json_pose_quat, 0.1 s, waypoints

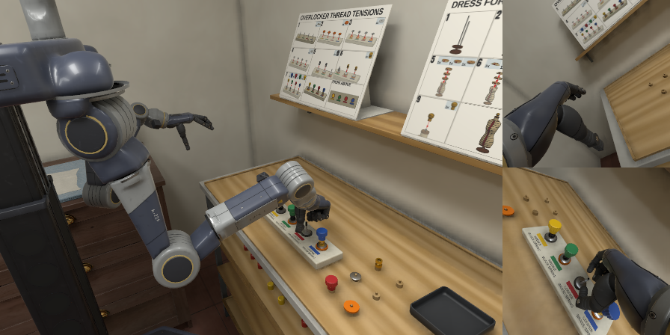R 522 -178 58, -2 8 -100, 87 50 3, 18, tips 17 24 107, 17 70 108, 7 43 74, -10 40 66, -21 39 60. L 399 351 201, 50 0 -87, -87 0 -50, 96, tips 15 12 123, 21 -106 124, 4 -106 125, -13 -107 122, -28 -104 102. Base. Camera 93 -819 589, 36 84 -41, 90 -43 -8
{"right": {"position": [0.522, -0.178, 0.058], "rotation": [0.028, -0.500, -0.865, -0.031], "gripper": 0.018, "thumb": [0.017, 0.024, 0.107], "index": [0.017, 0.070, 0.108], "middle": [0.007, 0.043, 0.074], "ring": [-0.010, 0.040, 0.066], "little": [-0.021, 0.039, 0.060]}, "left": {"position": [0.399, 0.351, 0.201], "rotation": [0.181, -0.682, 0.684, -0.184], "gripper": 0.096, "thumb": [0.015, 0.012, 0.123], "index": [0.021, -0.106, 0.124], "middle": [0.004, -0.106, 0.125], "ring": [-0.013, -0.107, 0.122], "little": [-0.028, -0.104, 0.102]}, "base": [0.000, 0.000, 0.000]}

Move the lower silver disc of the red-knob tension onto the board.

{"right": {"position": [0.522, -0.178, 0.035], "rotation": [0.028, -0.496, -0.867, -0.030], "index": [0.018, 0.069, 0.108], "little": [-0.021, 0.040, 0.059]}, "left": {"rotation": [0.179, -0.683, 0.685, -0.180]}}
